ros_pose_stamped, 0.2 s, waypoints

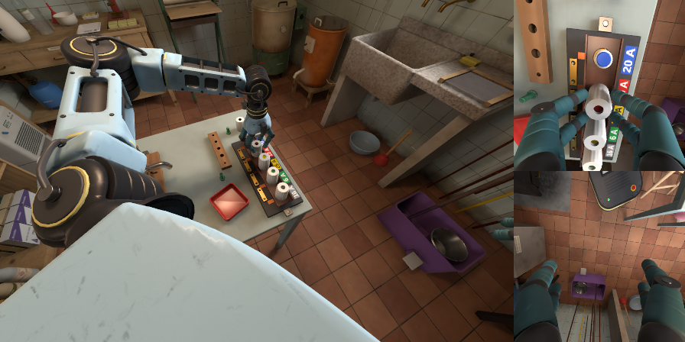R 388 -321 255, 0 0 -100, 38 93 0, 112, tips 19 -66 131, 19 66 131, -19 66 131, -19 -66 131. L 450 279 85, 0 0 -100, 90 -43 0, 30, tips 18 23 130, 19 -23 131, -19 -23 131, -19 23 131. Base. Head 35 57. Camera 111 40 548, 44 31 -84, 57 -82 0
right_pose: {position: {x: 0.3877, y: -0.3210, z: 0.2550}, orientation: {x: -0.192, y: -0.981, z: 0.001, w: 0.000}}
right_gripper: {position: 0.1117}
right_thumb: {thumb_x: 0.0186, thumb_y: -0.0659, thumb_z: 0.1312}
right_index: {index_x: 0.0186, index_y: 0.0657, index_z: 0.1312}
right_middle: {middle_x: -0.0186, middle_y: 0.0657, middle_z: 0.1312}
right_ring: {ring_x: -0.0186, ring_y: -0.0657, ring_z: 0.1312}
left_pose: {position: {x: 0.4501, y: 0.2785, z: 0.0853}, orientation: {x: -0.844, y: -0.536, z: 0.001, w: 0.001}}
left_gripper: {position: 0.0295}
left_thumb: {thumb_x: 0.0183, thumb_y: 0.0227, thumb_z: 0.1303}
left_index: {index_x: 0.0186, index_y: -0.0231, index_z: 0.1306}
left_middle: {middle_x: -0.0186, middle_y: -0.0229, middle_z: 0.1305}
left_ring: {ring_x: -0.0186, ring_y: 0.0234, ring_z: 0.1309}
base: {forward: 0.0000, left: 0.0000, turn_left: 0.000}
head: {pan: 0.610, tilt: 0.995}

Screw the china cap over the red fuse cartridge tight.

right_pose: {position: {x: 0.3877, y: -0.3213, z: 0.2547}, orientation: {x: -0.192, y: -0.981, z: 0.001, w: 0.000}}
left_pose: {position: {x: 0.4498, y: 0.2786, z: 0.0848}, orientation: {x: -0.651, y: -0.759, z: 0.002, w: 0.001}}
left_gripper: {position: 0.0306}
left_thumb: {thumb_x: 0.0183, thumb_y: 0.0237, thumb_z: 0.1303}
left_index: {index_x: 0.0186, index_y: -0.0228, index_z: 0.1306}
left_middle: {middle_x: -0.0186, middle_y: -0.0231, middle_z: 0.1305}
left_ring: {ring_x: -0.0186, ring_y: 0.0235, ring_z: 0.1308}
base: {forward: 0.0001, left: -0.0001, turn_left: 0.000}
